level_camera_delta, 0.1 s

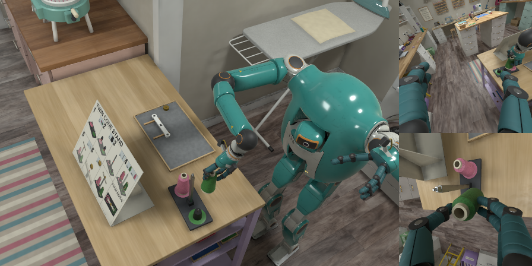R 133 1191 836, -42 91 -2, 82 38 44, 40, tips 0 -28 145, 12 29 147, -12 29 147. L 501 893 647, -87 38 -32, -23 28 93, 126, tips 0 75 145, 12 -74 147, -12 -74 147. Base. Camera 2207, 6 75 66, 100 -7 0

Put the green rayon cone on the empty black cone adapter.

R483524466499503501485t500515496i500486496m500486496 L500500500500500500500 B500500500
